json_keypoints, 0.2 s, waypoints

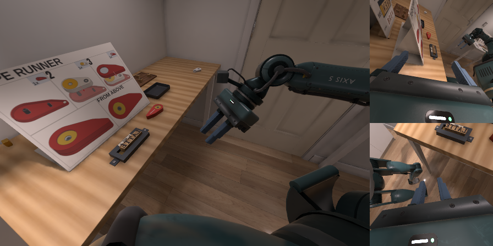R 334 -174 119, 4 64 -77, 100 -7 0, 30. L 389 388 246, 43 -83 -36, -80 -54 28, 110. Base. Head -19 42. Camera 108 -28 393, 70 -25 -67, -33 -94 0
{"right": {"points": [329.0, -251.1, 210.9, 309.1, -172.6, 118.9, 359.0, -176.0, 118.7]}, "left": {"points": [337.4, 487.1, 289.5, 337.2, 352.9, 264.5, 440.8, 422.5, 228.2]}, "base": [0.0, 0.0, 0.000], "head": [-0.338, 0.728]}

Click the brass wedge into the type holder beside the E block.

{"right": {"points": [328.7, -251.5, 211.5, 308.7, -173.0, 119.5, 358.6, -176.4, 119.3]}, "left": {"points": [418.8, 497.3, 241.7, 420.4, 372.8, 185.9, 522.8, 450.6, 166.9]}, "base": [-0.1, 0.2, -0.001], "head": [-0.335, 0.727]}
